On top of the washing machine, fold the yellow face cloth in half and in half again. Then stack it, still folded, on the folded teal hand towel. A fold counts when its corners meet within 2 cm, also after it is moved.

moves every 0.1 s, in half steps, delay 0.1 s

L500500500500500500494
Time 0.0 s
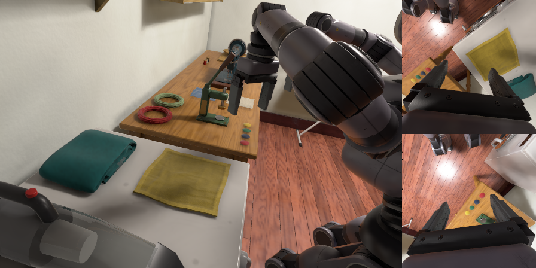C530 R595567462500600500416500446094e662527483 L539566397500600499415500447094e547522326

L496508492500496500500
L489518478500488500484
L479534461500480500500e505536468
L474546447500472500489e527520453
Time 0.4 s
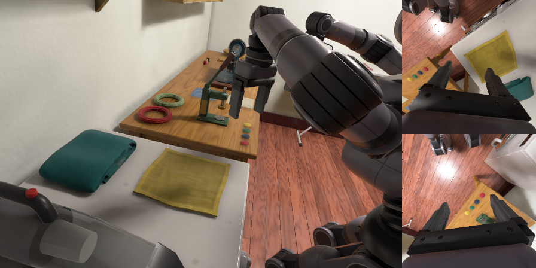C530 R595567462500600500416500446094e662527483 L537568394500600499418500442078e547524324

L470552439500468500500e544504447
L468554435500464500489e550494452
L466558435500464500500e551486460
L466556435500464500489e547484467
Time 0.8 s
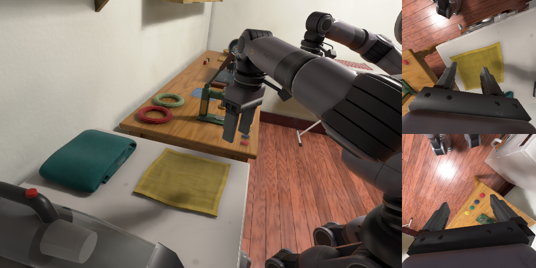C530 R595567462500600500415500447094e662527483 L531579381500600500434500424056e554527314

L468556435500464500500
L468556435500466500490
L468554435498466500500
L468552437498466500495
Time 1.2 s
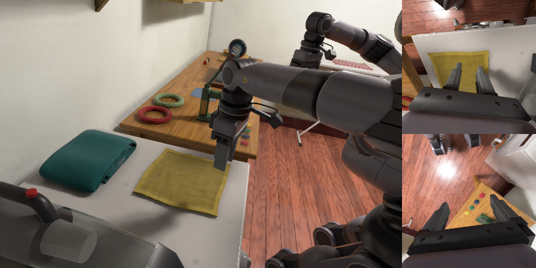C530 R595567462500600500416500447094e662527483 L524591368501600500456501410035e563524308

L476544449500472500500
L481532461500480502500
L489518478500488502500
L494508490
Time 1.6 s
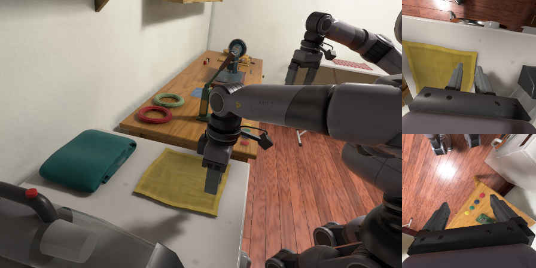C530 R595567462500600500416500447094e662527483 L520599358500600500472500404030e566523307

hold
hold
L502502500
L504518500
L506538498500498500500
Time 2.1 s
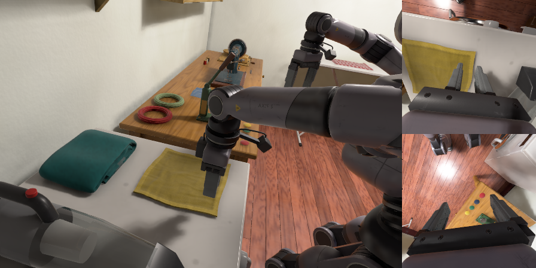C530 R595567462500600500415500447094e662527483 L519600357500600500474500404030e566523306

L506556498
L508562498500498500500
L506552498
L504538498
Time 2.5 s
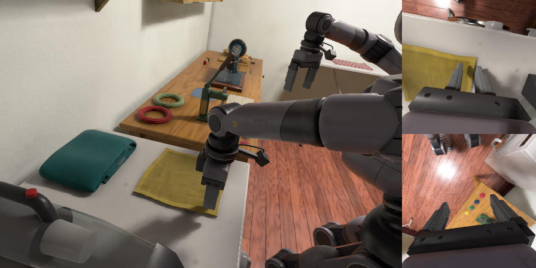C530 R595567462500600500416500447094e662527483 L520610357500600500475500403030e564525307

L502530498
L502526500
L500516500
hold
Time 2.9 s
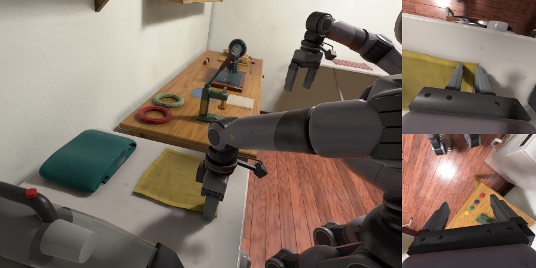C530 R595566462500600500416500447094e662527483 L521616357499600501475500403030e562526308

hold
hold
L502510502498500498492
L502504504498500498490
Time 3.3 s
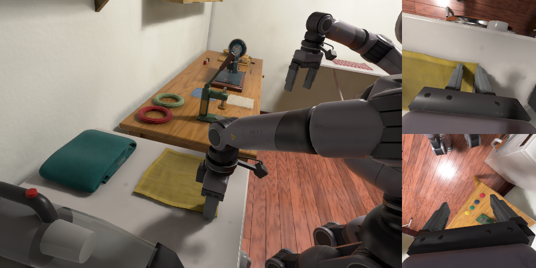C530 R595567462500600500416500447094e662527483 L521616357499600500475500403030e562526308

L502504506500500498490
L502504508500500500490
L502504508500500500490
L502504508500500500491
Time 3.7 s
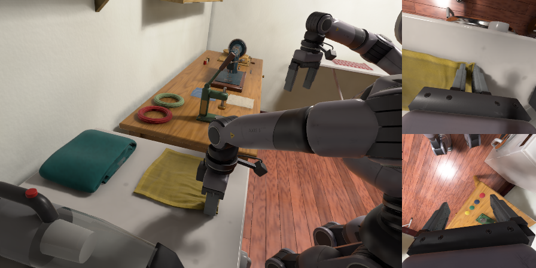C530 R595567462500600500415500447094e662527483 L521616358500600500475500403010e561526308

L502504508500500500495
L504504508
hold
hold
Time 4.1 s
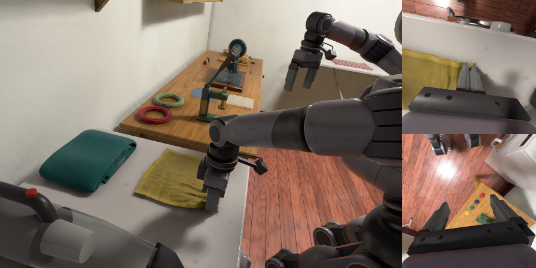C530 R595567462500600500415500447094e662527483 L522616359499600500475500403004e561526309

hold
L504482506500500498490
L508458512
L507436516
L509426522
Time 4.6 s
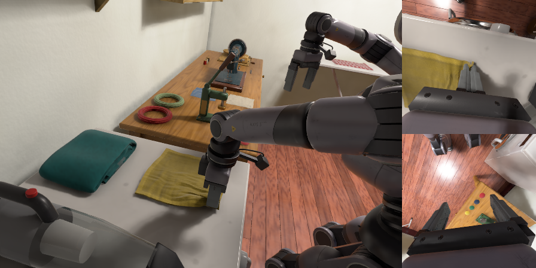C530 R595567462500600500416500447094e662527483 L522612360500600500475500403004e562525308

L513424538
L516430555
L520444571
L520462579
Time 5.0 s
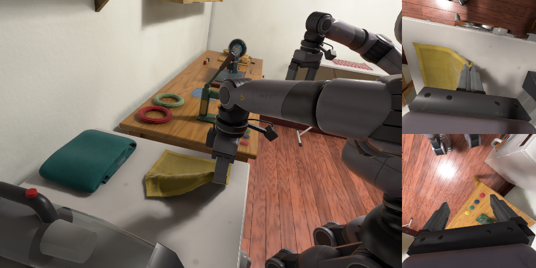C530 R595567462500600500415500447094e662527483 L524598366500600499476499403004e563524309

L518484571
L512498552
L507502528e478520511
L502502510502500500500
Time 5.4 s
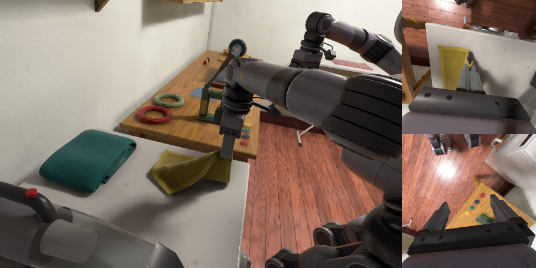C530 R595567462500600500416500447094e662527483 L528592381500600499476499403004e553527315

hold
hold
hold
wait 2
L508514514500498500500
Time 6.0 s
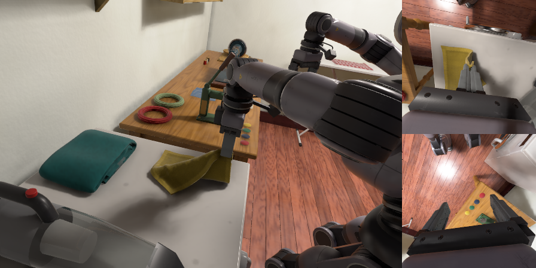C530 R595567462500600500415500447094e662527483 L529592383500600500476500403004e552529315

L513528528500494500500
L519542541500492500500
L521548543500492500500
L517546537500494500500
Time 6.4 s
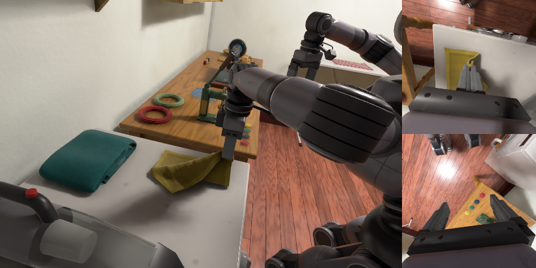C530 R595567462500600500416500447094e662527483 L531597388500600500479500402004e548532318

L511542528500496500500
L509540518
L508542514500500500526
L506538512
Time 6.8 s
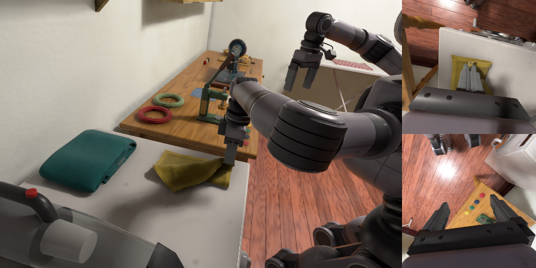C530 R595567462500600500416500446094e662527483 L534607394500600500482500402004e541540323

L504534510
L502520506
L502508502
hold
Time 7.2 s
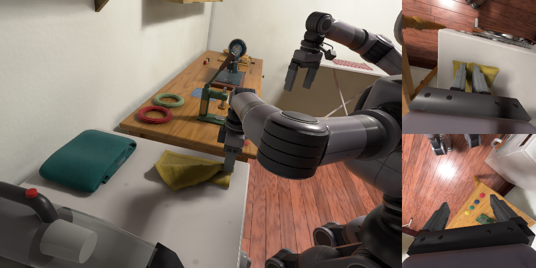C530 R595567462500600500416500447094e662527483 L535613396500600500482500402030e539545325

hold
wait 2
L500476500500494500503
L498452498500486500507
L484440492500478500500
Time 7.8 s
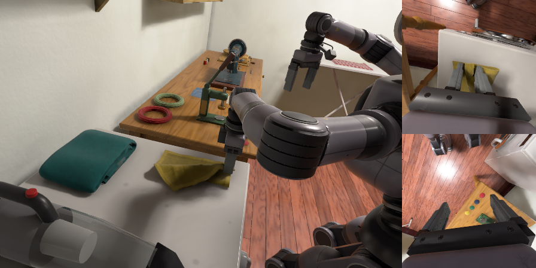C530 R595567462500600500415500447094e662527483 L535612396500600500483500401030e539545325

L467444483500468500505
L439460470500454500500
L417478459500444500506
L405490451500440500500
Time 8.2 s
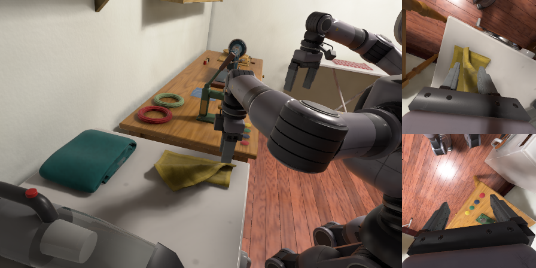C530 R595567462500600500415500447094e662527483 L530602394500600500501500400042e542539322

L401494451500440500505
L405494453500442500500
L411496455500446500500
L429496464500456500500
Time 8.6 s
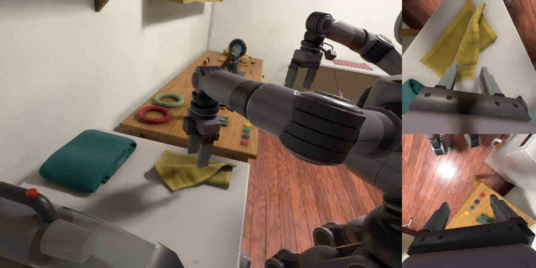C530 R595567462500600500416500447094e662527483 L510599384501600500543500410053e544535321

L449498474500468502500
L472498487500484502500
L490500496500496500503
hold
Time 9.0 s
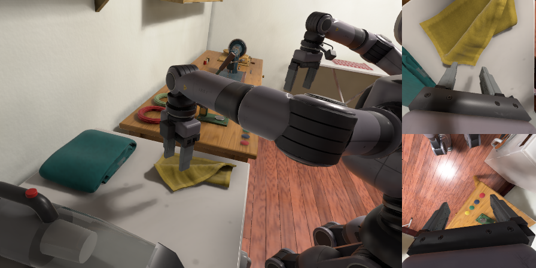C530 R595567462500600500416500447094e662527483 L496598377500600500568500427053e543537322

hold
hold
hold
hold
L500520496500504502474
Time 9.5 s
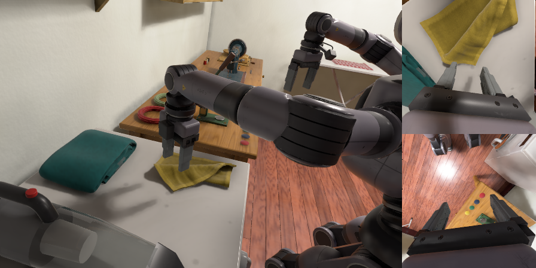C530 R595567462500600500415500447094e662527483 L496599377500600500568500426056e543537322

L500540492500508502500
L500556490500512502500
L500558490502514502500
L502552492502512502500
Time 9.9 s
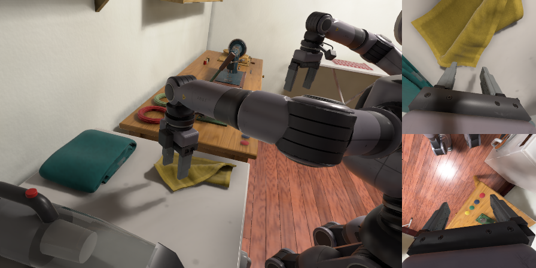C530 R595567462500600500416500447094e662527483 L496605376499600500564501423041e543537322

L500538496
L500530498500504500500
L500526500
L500516498
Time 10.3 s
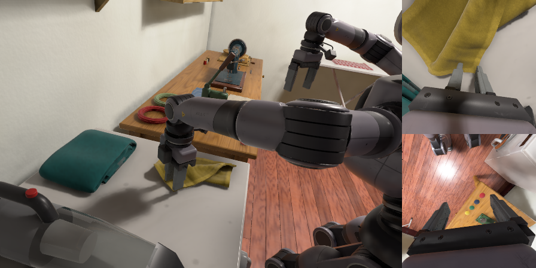C530 R595567462500600500416500447094e662527483 L497614375499600501560502420030e543538322

L500506500500498500492
hold
L498502502500500500490
L498502504
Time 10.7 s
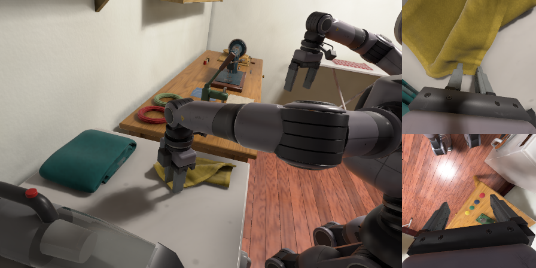C530 R595567462500600500416500447094e662527483 L497616375499600502559502420030e543539322

L496502506500500500490
L496502504500500500490
L496502504500500500491
L498502504500500500495
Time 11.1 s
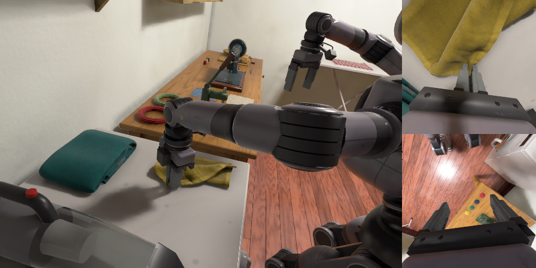C530 R595567462500600500416500447094e662527483 L496616375499600502559502419010e542540322

L498502504
L498502502
hold
hold
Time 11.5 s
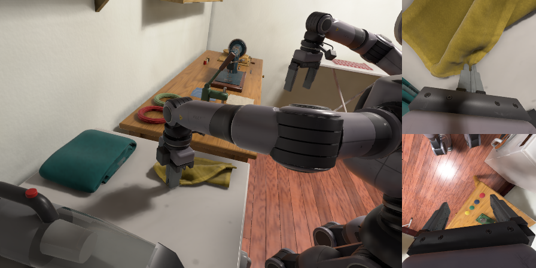C530 R595567462500600500415500447094e662527483 L496616376499600502559502419004e542540323

L500482504500508500490
L500458508498518500500
L499440516498526500500
L497436522500532500500
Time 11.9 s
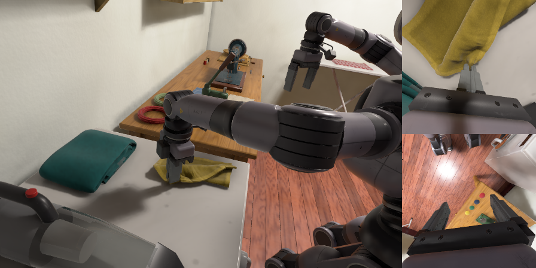C530 R595567462500600500415500447094e662527483 L496611377499600501552502415003e542540322

L497446530500534498500
L497458536498536498500
L497470538498536500500
L495478540500536500500
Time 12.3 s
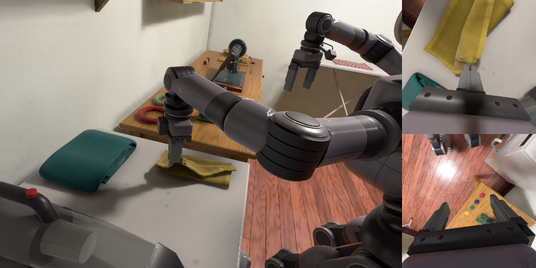C530 R595567462500600500416500447094e662527483 L495600384500600501530501404003e539545325

L495488540500536500500
L493498542498534500500
L493502536498528502500
L497504526500520500500
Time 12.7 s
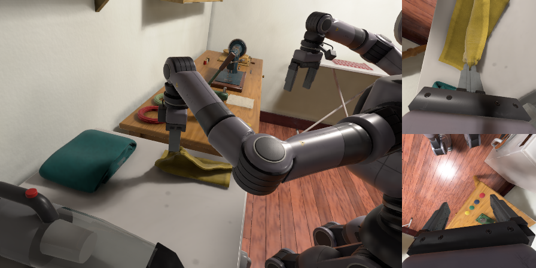C530 R595567462500600500416500446094e662527483 L493598392500600501505501400003e534562334

L500502514500512500500
hold
hold
hold
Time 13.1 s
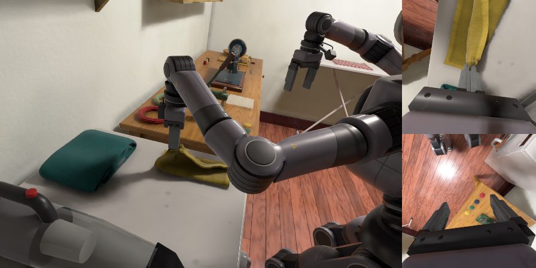C530 R595567462500600500415500447094e662527483 L493598395500600500498500400003e533566339

hold
L496512516500508500500
L491524534500516500500e493522534
L489534548500524500500e491518542
L487536548500524502500e491510540
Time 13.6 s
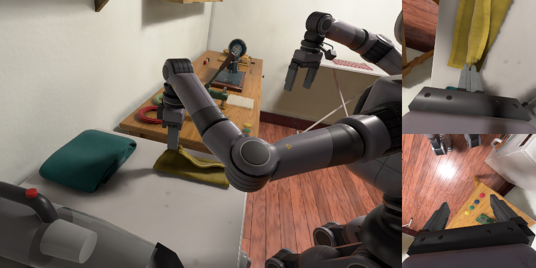C530 R595567462500600500416500447094e662527483 L492602399501600500491500400003e532568342

L489540538
L491540528500506500527
L495538520500502500500
L496532516
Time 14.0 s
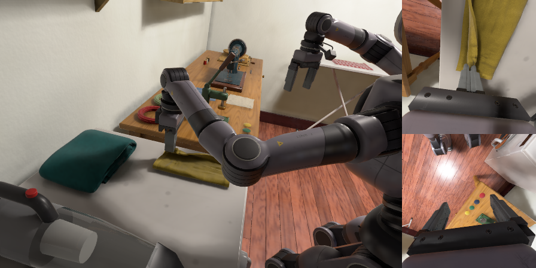C530 R595567462500600500416500447094e662527483 L490610407501600500482500402003e531571349

L498520508
hold
L500500500
hold
hold
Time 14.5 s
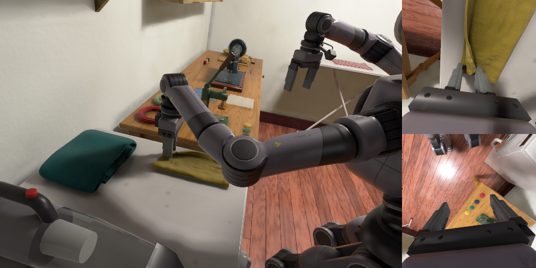C530 R595567462500600500415500447094e662527483 L490613408500600500482500402030e531573351

hold
L500478500500490500505
L500458500500478500512
L500452498500464500500
L500460496500456500516e494478502
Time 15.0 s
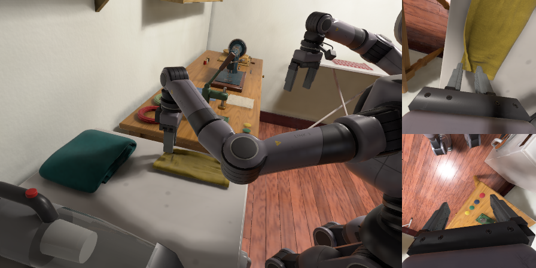C530 R595567462500600500415500447094e662527483 L490608408500600500492500400030e530572352

L498472496500450500500e496480498
L498482496500446500504e498490500
L498490496500444498500e498490498
L498492496500444500505e498488496
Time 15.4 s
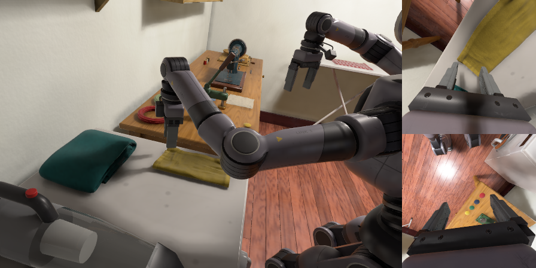C530 R595567462500600500416500446094e662527483 L489602407500600500530500404050e530569352

L498492496500444500500e500494496
L498494498500444500504e500498500
L496494498500444500500
L498492498500444500505
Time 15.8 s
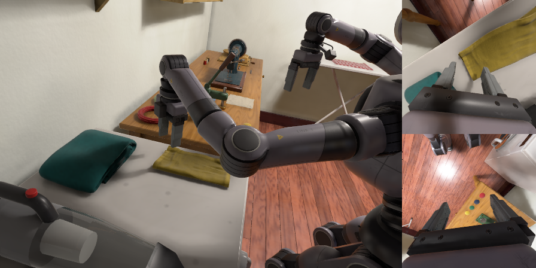C530 R595567462500600500416500447094e662527483 L489601407500600500565500424059e529568352

L498492496502444500500
L498494496500444500504e500492494
L498494496500446500500
L498492496500450500500
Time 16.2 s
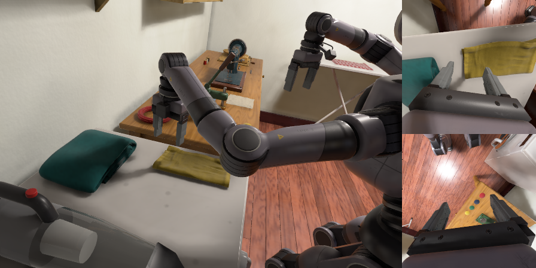C530 R595567462500600500415500447094e662527483 L488600406500600500590500457068e529567351

L498496496500460500500
L498498498500472500500
L500498500500486500500
hold
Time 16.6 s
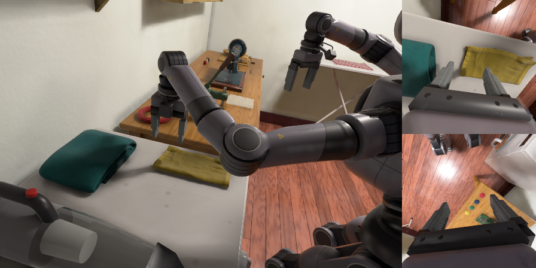C530 R595567462500600500415500447094e662527483 L488599405500600500598500481068e529567351

hold
hold
L502520502500500496472
L504540504498500492500
L504556506498500488500
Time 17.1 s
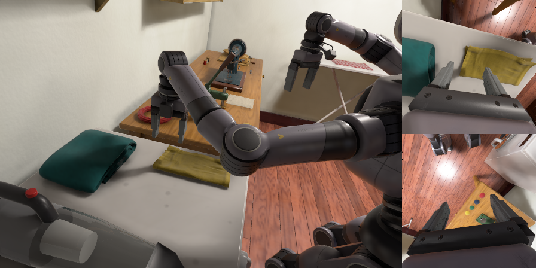C530 R595567462500600500416500447094e662527483 L488600406501600500598499482068e529567351

L504560508498502488500
L504552504498502490500
L502540504
L500530502
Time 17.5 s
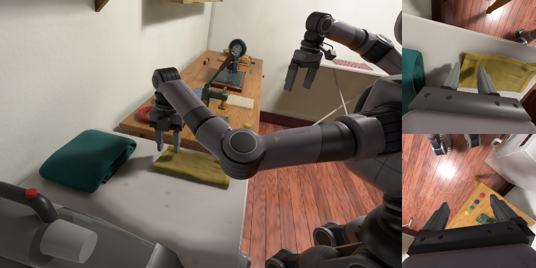C530 R595567462500600500416500446094e662527483 L489611407509600499598491481040e530571354

L500526500
L500516500
L500506500500500500490
L504504500498500498490e498492500
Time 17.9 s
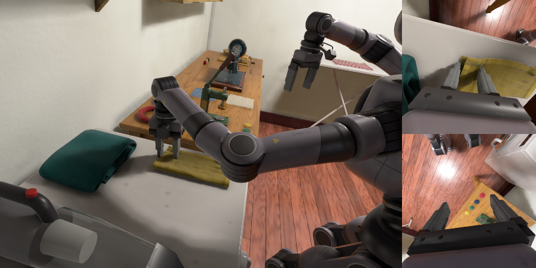C530 R595567462500600500416500447094e662527483 L489616407509600499598490481040e530572354

L508502498498500494490e498494502
L510502498498500492490
L510502498498500492490
L510502498498500494493
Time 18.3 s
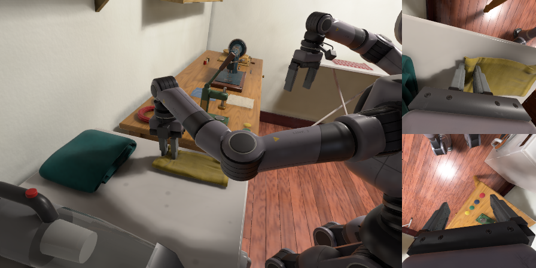C530 R595567462500600500416500447094e662527483 L490616407513599498597487481022e530572354

L510502498500500494490
L510502498
L510502498500500498494
L508502498498500498494
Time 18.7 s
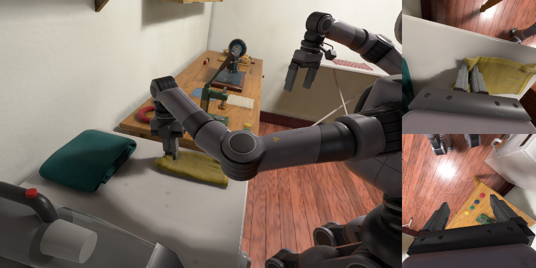C530 R595567462500600500416500447094e662527483 L492616406516599497597483481011e530572354

L504502498
hold
hold
hold
L506482498502500508500
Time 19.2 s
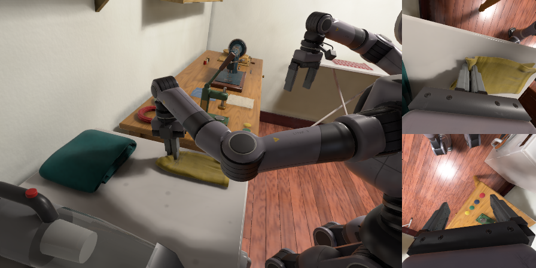C530 R595567462500600500415500447094e662527483 L493616406517598497597482482008e530572354

L512460496503500516500
L518442495503500522500
L524434495503500522500
L538434493503498516500
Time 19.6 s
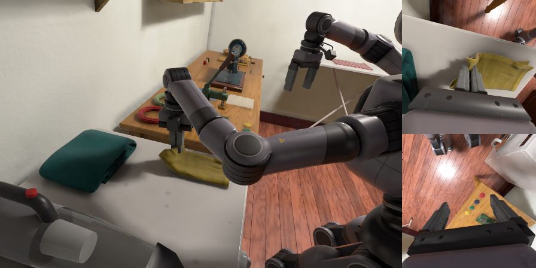C530 R595567462500600500415500447094e662527483 L496607406505600499598495481008e530569348

L552436490
L568452486500500502500
L572468486
L564488488
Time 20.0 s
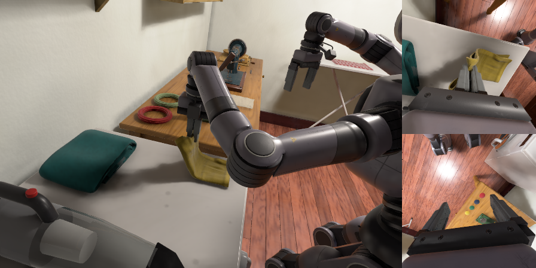C530 R595567462500600500415500447094e662527483 L508595403499600500598501482008e532563340

L546500491
L524504497
L508502498
hold
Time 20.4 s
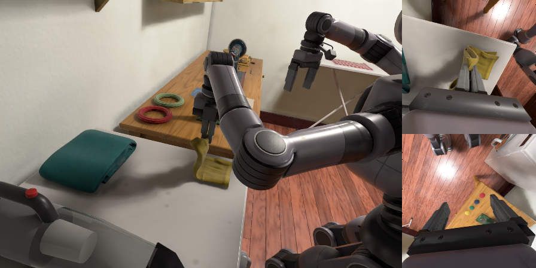C530 R595567462500600500416500447094e662527483 L516595402500600500598500482008e534559335

L500500500
hold
L504504500
L516516497
L532530491
